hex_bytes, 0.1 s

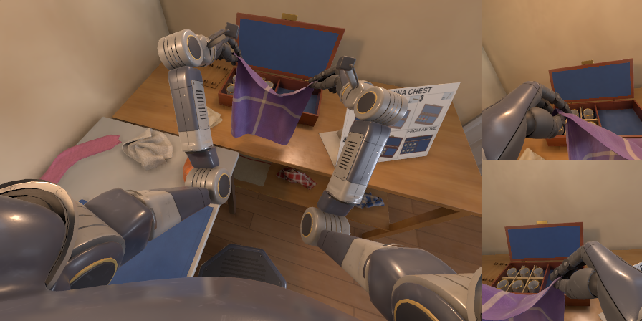R 223 367 494, -51 67 54, 53 -26 81, 0, tips 15 43 125, 27 48 125, 7 50 126, -10 43 56, -22 42 51. L -14 334 559, 49 81 32, 5 34 -94, 0, tips 15 -55 119, 26 -56 126, 4 -46 121, -10 -43 56, -22 -41 51. Base. Head 9 59. Camera 1478, 0 86 52, 100 0 0

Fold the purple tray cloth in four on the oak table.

81680F7D67FC7AF7C8FF88008008008008008008008008008008008008008008007E77FB8167CE83288AFFF800800800800800800800800800800800800800800800800800800800800
